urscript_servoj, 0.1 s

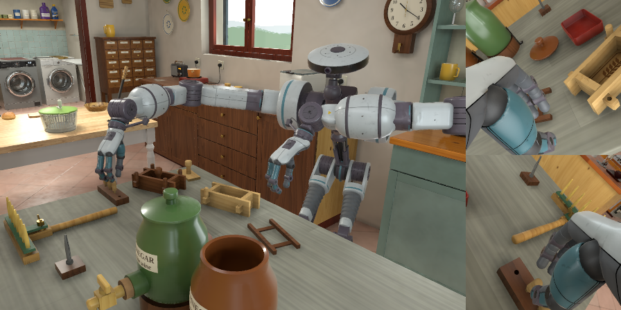R joints -39 113 74 73 101 -52 -7, 866 -588 96, 1 0 -100, 98 20 1, 28, tips 22 34 153, 30 82 154, 6 82 154. L joints 143 38 -100 124 65 -70 75, 664 -13 113, 0 0 -100, -95 31 0, 34, tips 21 -31 153, 30 -85 154, 6 -85 154. Torso joints 284. Base. Camera 1753 420 619, -82 -47 -33, -50 87 1
servoj([-0.6869, 1.9701, 1.2977, 1.2808, 1.7557, -0.9144, -0.1300]) # right
rq_move(195) # right
set_thumb([0.022, 0.034, 0.153]) # right
set_index([0.030, 0.082, 0.154]) # right
set_middle([0.006, 0.082, 0.154]) # right
servoj([2.4914, 0.6626, -1.7426, 2.1678, 1.1393, -1.2281, 1.3087]) # left
rq_move(182) # left
set_thumb([0.021, -0.031, 0.153]) # left
set_index([0.030, -0.085, 0.154]) # left
set_middle([0.006, -0.085, 0.154]) # left
set_torso([0.284])
set_base([0.000, 0.000, 0.0000])

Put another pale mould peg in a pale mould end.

servoj([-0.6849, 1.9690, 1.2953, 1.2866, 1.7466, -0.9111, -0.1218]) # right
rq_move(193) # right
set_thumb([0.022, 0.033, 0.153]) # right
set_middle([0.006, 0.082, 0.155]) # right
servoj([2.4913, 0.6621, -1.7425, 2.1669, 1.1401, -1.2278, 1.3082]) # left
set_base([0.000, 0.000, 0.0001])
